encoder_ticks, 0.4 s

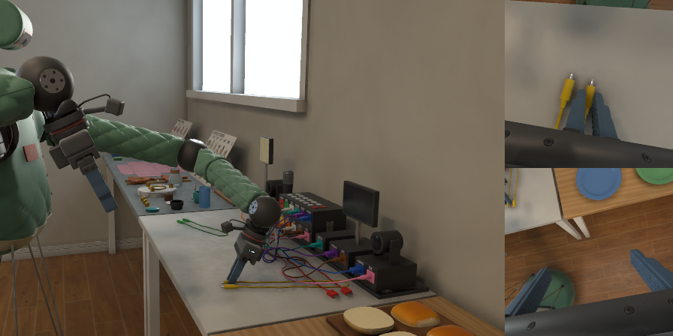R joints 102 115 -79 144 -83 83 -162, 394 -525 352, 41 8 -91, 20 -98 0, 110. L joints 76 16 -95 89 100 -89 -109, 672 -109 16, -42 0 -91, 1 100 0, 10. Torso joints 634. Base. Camera 498 -1392 549, 17 97 -17, 99 -17 2
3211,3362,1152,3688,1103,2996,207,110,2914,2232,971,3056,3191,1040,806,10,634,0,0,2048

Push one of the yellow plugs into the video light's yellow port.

3211,3362,1152,3688,1103,2996,207,110,2914,2254,978,3132,3188,1044,866,0,634,0,0,2048
